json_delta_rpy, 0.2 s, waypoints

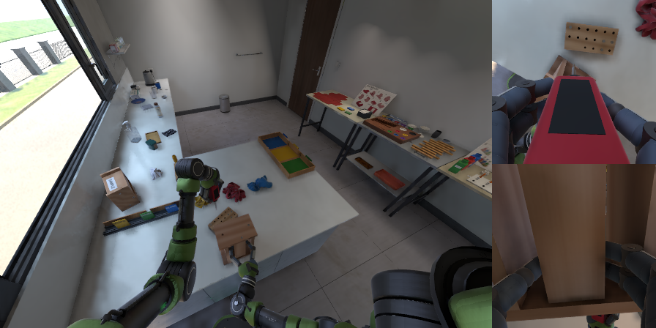R 434 -10 1002, 96 27 0, -27 96 0, 53, tips 0 -36 145, 12 34 145, -12 34 145. L 585 94 1221, -1 1 -100, 69 -72 -1, 35, tips 0 27 144, 12 -26 146, -12 -25 146. Base. Head -6 43. Camera 116 -9 1850, 72 -7 -69, -10 -99 0

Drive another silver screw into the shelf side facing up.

{"right": {"position": {"x": -0.6, "y": 1.1, "z": -0.2}, "rotation": {"roll": 0.0, "pitch": 0.0, "yaw": 0.2}, "grip": 0.31, "thumb": {"thumb_x": 0.0, "thumb_y": 38.5, "thumb_z": -12.7}, "index": {"index_x": 0.0, "index_y": -31.8, "index_z": -10.8}, "middle": {"middle_x": 0.0, "middle_y": -31.8, "middle_z": -10.8}}, "left": {"position": {"x": 27.9, "y": 51.3, "z": -19.7}, "rotation": {"roll": 0.0, "pitch": 0.0, "yaw": 2.5}, "grip": 0.17, "thumb": {"thumb_x": 0.0, "thumb_y": -35.6, "thumb_z": -17.6}, "index": {"index_x": 0.0, "index_y": 30.1, "index_z": -11.4}, "middle": {"middle_x": 0.0, "middle_y": 29.0, "middle_z": -11.2}}, "base": {"forward": -0.1, "left": 0.4, "turn_left": 0.0}}
